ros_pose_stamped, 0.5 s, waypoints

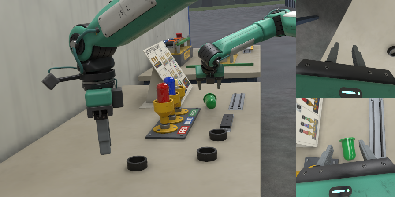R 514 -518 99, 13 -67 -73, -98 -20 0, 67. L 603 405 181, 0 1 -100, 36 -93 -1, 34. Base. Camera 297 1076 442, 29 -93 -23, -96 -28 -8
right_pose: {position: {x: 0.5136, y: -0.5179, z: 0.0986}, orientation: {x: 0.720, y: -0.589, z: 0.283, w: 0.232}}
right_gripper: {position: 0.0675}
left_pose: {position: {x: 0.6033, y: 0.4052, z: 0.1814}, orientation: {x: -0.983, y: -0.182, z: 0.000, w: 0.003}}
left_gripper: {position: 0.0342}
base: {forward: 0.0000, left: 0.0000, turn_left: 0.000}

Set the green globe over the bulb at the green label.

right_pose: {position: {x: 0.5125, y: -0.5195, z: 0.0915}, orientation: {x: 0.717, y: -0.585, z: 0.293, w: 0.240}}
left_pose: {position: {x: 0.6031, y: 0.4051, z: 0.1815}, orientation: {x: -0.983, y: -0.182, z: 0.000, w: 0.003}}
